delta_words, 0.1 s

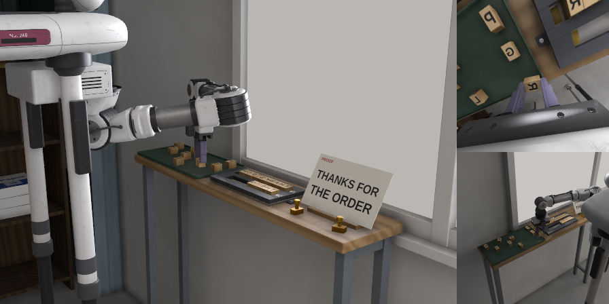R -90 500 1851, 0 100 0, 39 0 -92, 31. Base. Camera 564, 0 25 97, 100 0 0

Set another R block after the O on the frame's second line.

R near 1 tipaway 0 close 31
